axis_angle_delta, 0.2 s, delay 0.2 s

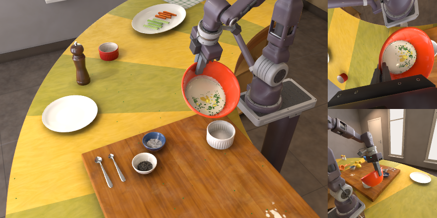R 334 -84 1135, -1 -29 -96, 0 96 -29, 4. Camera 798 703 1771, -30 -69 -66, -91 41 -1

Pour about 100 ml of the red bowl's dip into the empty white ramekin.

position: 0.0 3.2 2.3; rotation: -1.00 0.01 0.01 16.6; gripper: 0.0
